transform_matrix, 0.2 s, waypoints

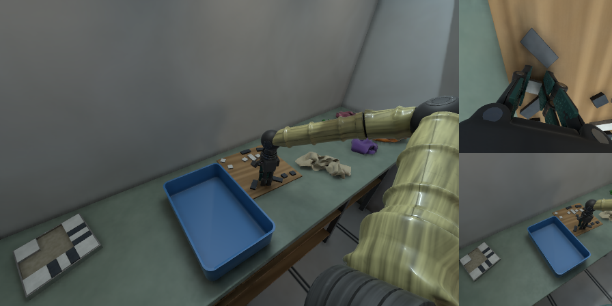R 591 -585 29, 1 0 -100, 89 -46 1, 25. Base. Camera 122 -51 707, 66 -46 -60, -57 -82 0
matrix: 0.462 0.887 0.008 0.591 0.887 -0.462 0.001 -0.585 0.004 0.006 -1.000 0.029; gripper: 0.025
base: 0.000 0.000 0.000

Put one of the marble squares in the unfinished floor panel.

matrix: 0.462 0.887 0.008 0.591 0.887 -0.462 0.002 -0.585 0.005 0.007 -1.000 0.034; gripper: 0.019
